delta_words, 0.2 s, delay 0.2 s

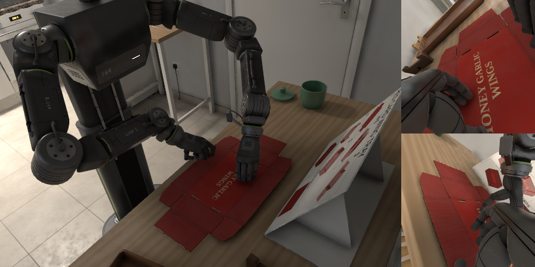R -66 659 721, 14 99 -1, 99 -14 -8, 29, tips 13 11 91, 13 68 91, 5 36 62, -8 34 55, -18 33 50. L 62 668 659, 0 100 0, 33 0 94, 42, tips 13 -12 104, 18 -67 105, 4 -67 105, -10 -66 102, -23 -68 92. Base. Camera 682, -6 61 79, 99 10 0

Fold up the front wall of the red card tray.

R right 2 up 39 near 89 tipaway 1 ccw 1 tipleft 8 close 1i500500499m500500500r500500500l500500500 L left 26 up 14 away 14 tipaway 1 ccw 1 close 8t500499500i500502501m500501500r500500500 B500500500
